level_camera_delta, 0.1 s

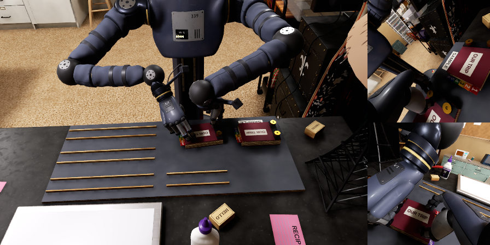R -4 678 697, 44 90 -2, 15 -10 -98, 47, tips 16 16 124, 23 78 125, 6 78 125, -10 40 66, -22 40 59. L 88 678 739, 0 100 -1, -38 0 -92, 13, tips 14 -33 123, 24 -61 125, 6 -60 125, -10 -43 56, -22 -42 51. Base. Camera 1491, -2 68 74, 100 4 0

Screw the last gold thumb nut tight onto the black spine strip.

R500511500499500501505t492496501i500500500m500500500r500500500l500500500 L502500499500452500505t500503500i500498500m500498500r500500500l501501500 B500500500
